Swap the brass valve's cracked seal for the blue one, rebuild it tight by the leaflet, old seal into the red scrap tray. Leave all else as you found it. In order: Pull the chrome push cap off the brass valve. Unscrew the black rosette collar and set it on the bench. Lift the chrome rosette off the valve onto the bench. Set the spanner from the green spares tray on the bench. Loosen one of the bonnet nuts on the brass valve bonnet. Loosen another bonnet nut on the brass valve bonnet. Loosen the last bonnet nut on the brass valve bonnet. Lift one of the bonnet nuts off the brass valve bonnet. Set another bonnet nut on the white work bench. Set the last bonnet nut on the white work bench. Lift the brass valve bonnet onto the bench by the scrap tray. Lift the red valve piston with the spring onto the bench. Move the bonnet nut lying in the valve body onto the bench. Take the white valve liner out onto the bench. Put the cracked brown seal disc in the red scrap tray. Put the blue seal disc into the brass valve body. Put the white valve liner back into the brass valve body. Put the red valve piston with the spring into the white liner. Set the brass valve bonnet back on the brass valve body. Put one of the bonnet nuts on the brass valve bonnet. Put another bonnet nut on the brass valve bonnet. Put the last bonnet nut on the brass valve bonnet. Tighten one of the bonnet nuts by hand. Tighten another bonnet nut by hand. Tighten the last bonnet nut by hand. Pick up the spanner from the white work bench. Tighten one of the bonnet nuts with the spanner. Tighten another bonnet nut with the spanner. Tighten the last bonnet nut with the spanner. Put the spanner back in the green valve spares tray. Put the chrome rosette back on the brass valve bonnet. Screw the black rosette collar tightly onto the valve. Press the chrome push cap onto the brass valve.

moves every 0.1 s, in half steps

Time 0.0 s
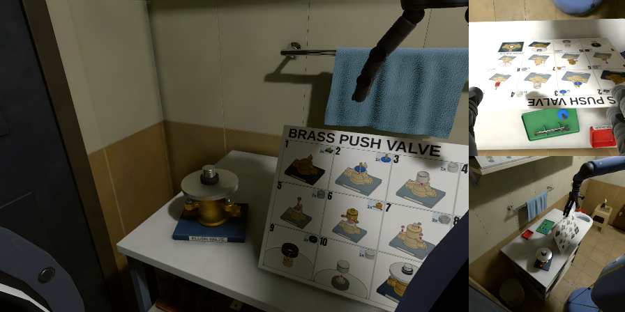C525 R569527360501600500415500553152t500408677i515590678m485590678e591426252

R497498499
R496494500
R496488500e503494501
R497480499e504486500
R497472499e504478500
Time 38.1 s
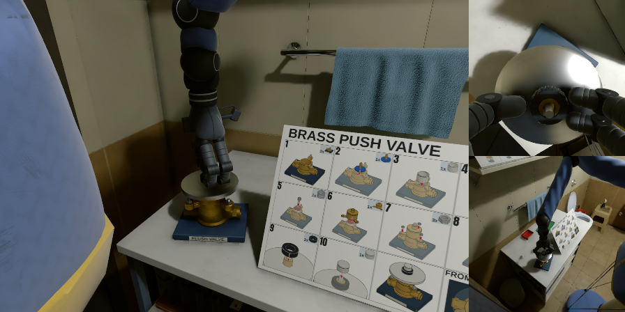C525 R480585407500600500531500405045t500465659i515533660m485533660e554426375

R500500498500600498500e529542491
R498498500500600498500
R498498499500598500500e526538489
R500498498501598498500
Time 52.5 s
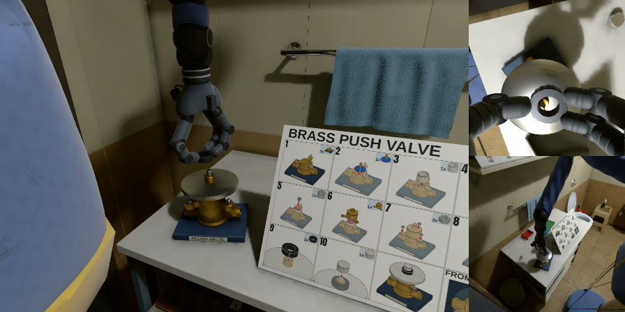C525 R476574413500600500569500573032t500472658i515527660m485526660e543410376

R455504583500512500500
R459530576500514500500
R470568555502516500500
R478596536502516500500
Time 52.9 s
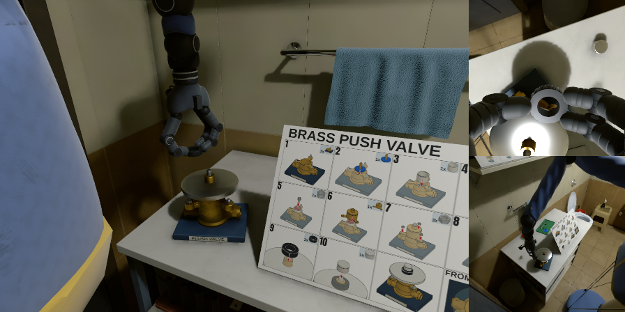C525 R467580430500600499576500565032t500472658i515527660m485526660e533420383

R484610527502516500500
R485610524504514499500
R486598520504512499500e491612513
R489582515502510500500
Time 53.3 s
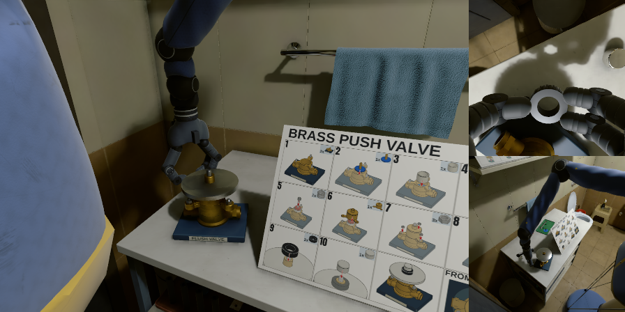C525 R464604436500600499583500556032t500472658i515527660m485526660e528443387

R496566509502508500500
R497550503
R496532499
R497518497t500510496i500492497m500490496
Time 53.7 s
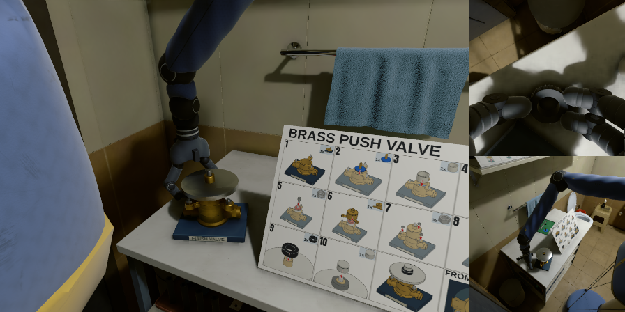C525 R464616437500600499585500553032t500472658i515527660m485526660e526454388

R498506499t500503499i500497499m500497499
Rt500499500i500501500m500501500
Rt500498500i500502500m500502500
Rt500497500i500503500m500504500
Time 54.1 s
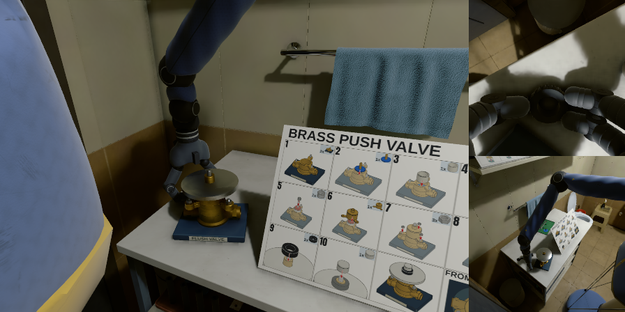C525 R464616437500600500585500553036t500469658i515529660m485528660e526454388

Rt500496500i500504500m500504500
Rt500494500i500506500m500506500
Rt500496500i500504500
hold
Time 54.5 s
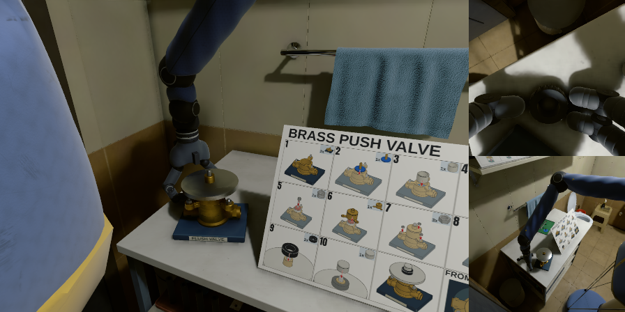C525 R464617437500600500585500553048t500464658i515534660m485534660e526454388

Rt500500501m500501500
hold
Rt500501500
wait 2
R498478499
R500460498t500498503i500505506m500505506
R499456496t500494512i500509516m500509516
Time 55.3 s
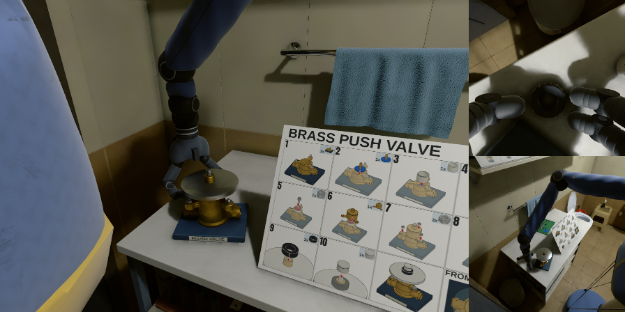C525 R464612437500600500585500553049t500464659i515535662m485536662e527451388

R501466494t500482517i500520516m500519516
R501472494t500476513i500524510m500524510
R501472494t500473506i500527503m500526503
R501472494t500471502i500522501m500522501
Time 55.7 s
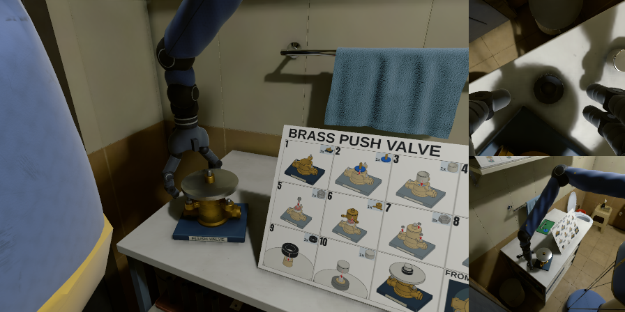C525 R464606436500600500585500553101t500439677i515563678m485562678e529446387

R500472492500500500500t500475500i500518500m500518500
R502470491i500514500m500515500
R502466491t500493499
R502466491
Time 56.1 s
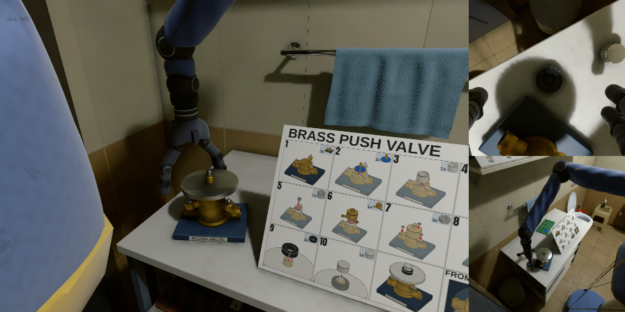C525 R465600434500600500585500553147t500414677i515583678m485584678e532441386

R502464491
R502462491
R500462492t500501500
R500464490
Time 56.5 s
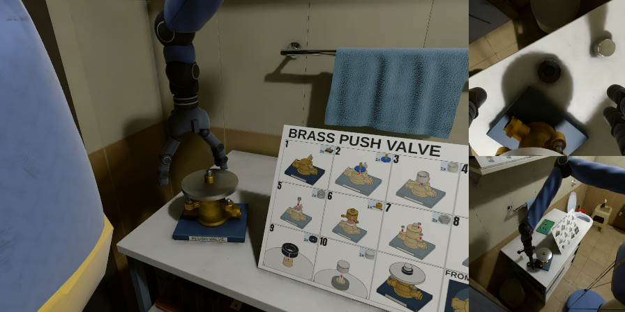C525 R466592433500600500585500553149t500413676i515584678m485585678e534435385

R502462491
R502462491
R502464489
R502464491
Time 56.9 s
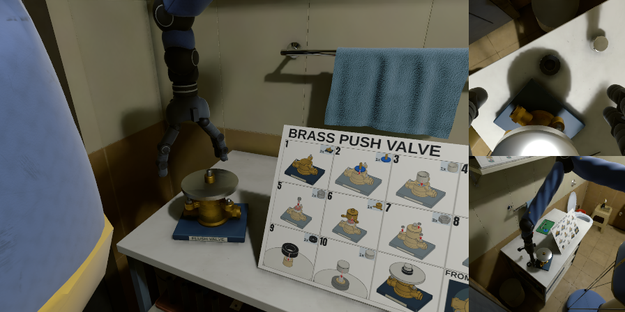C525 R467584431500600501585500553148t500414676i515584678m485585678e537428383

R502464489
R502464489
R503466489
R504470484
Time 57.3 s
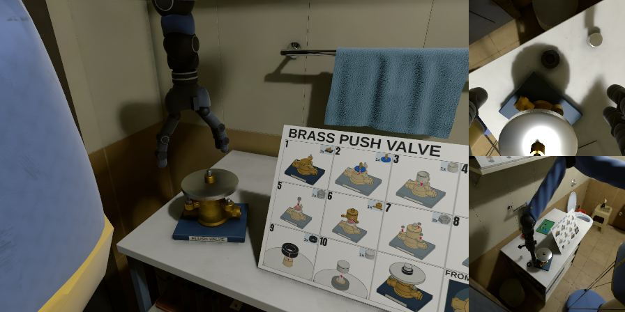C525 R468577429500600500585500553148t500414676i515584678m485585678e540423381

R506474482
R507478480
R509482477
R510488473
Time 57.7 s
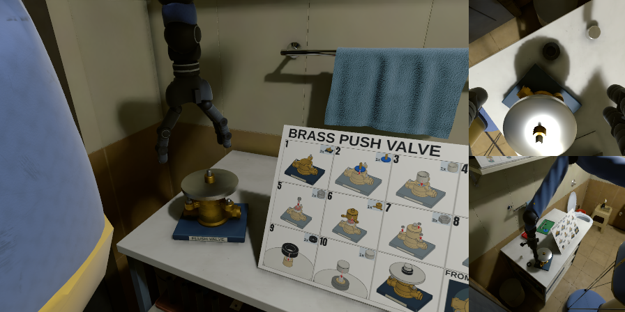C525 R470572424500600500585500553148t500414676i515584678m485585678e543419378

R512492472
R511494469
R513496468
R513496468
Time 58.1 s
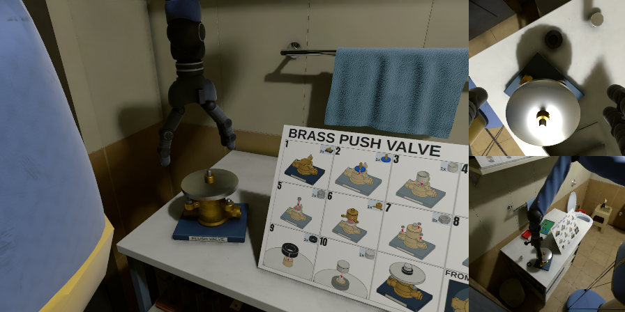C525 R473572418500600500585500553148t500414676i515584678m485585678e548417376

R513496468
R511498470
R510498473
R508498475
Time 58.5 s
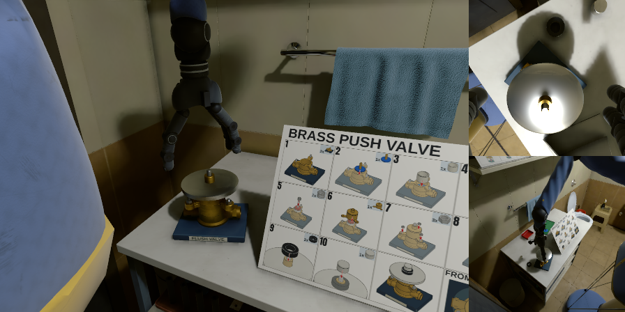C525 R476571412500600500585500553148t500414676i515584678m485585678e552416374

R507498478
R507498480
R506498482
R504498484
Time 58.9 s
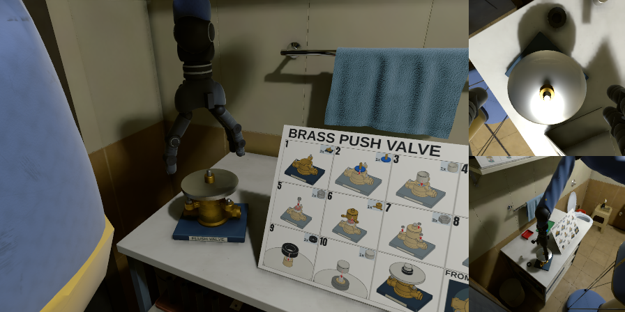C525 R478571408500600500585500553148t500414676i515584678m485585678e555416372

R505498486
R502498491
hold
hold
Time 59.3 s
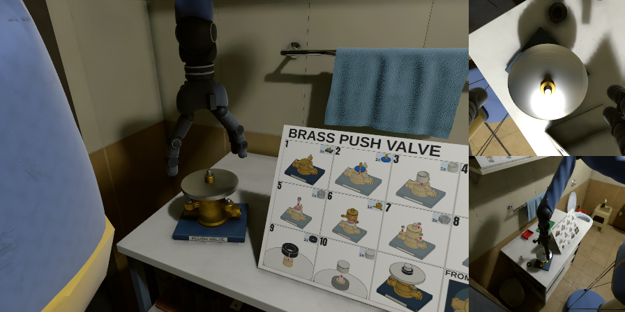C525 R480571406500600500585500553148t500414676i515584678m485585678e556416371

hold
R498518500
R498538500
R498550500
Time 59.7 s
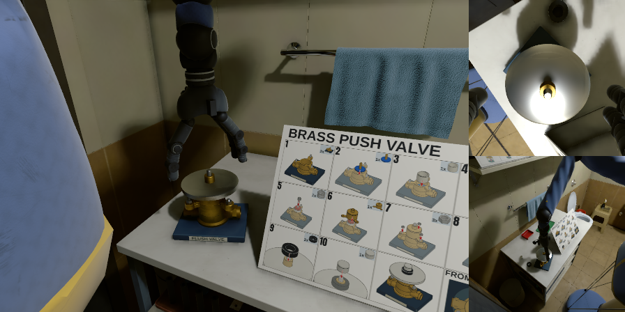C525 R479576406500600500585500553148t500414676i515584678m485585678e555419373

R498550499e508558508
R498540499e519562502
R499524496e520548497
R498508499e514526497
